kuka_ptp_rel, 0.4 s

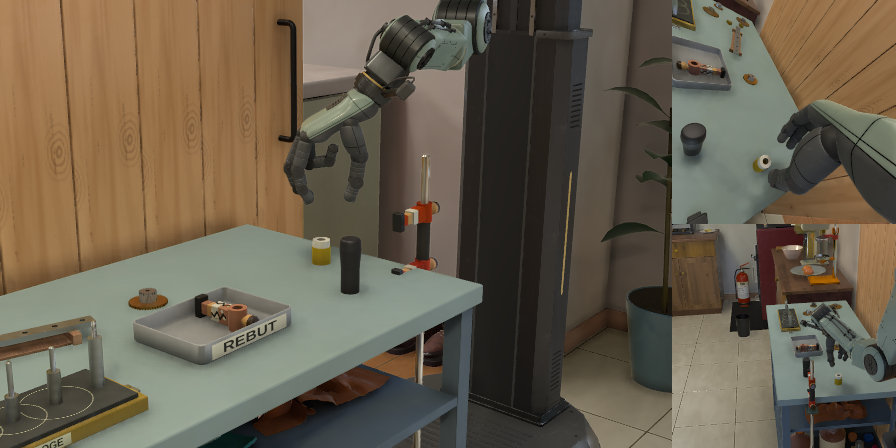R joints -19 11 84 -34 -81 67, 610 76 119, -1 0 -100, 68 -73 -1, 47, tips 19 23 149, 31 89 149, 8 89 150, -14 49 79. Torso joints 829. Camera 1701 1033 482, -73 -63 -28, -65 76 1

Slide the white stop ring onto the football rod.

PTP_REL {A1 1.08, A2 1.39, A3 -9.29, A4 -0.84, A5 6.71, A6 4.29}
GRIP(47.3)
